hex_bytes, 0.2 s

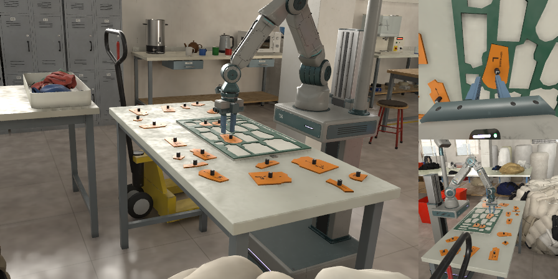R 90 453 1590, 0 100 0, 84 0 55, 32. Base. Camera 1329, 1 30 95, 100 -4 0

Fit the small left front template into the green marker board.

6F45A07AD800800800B63800800800
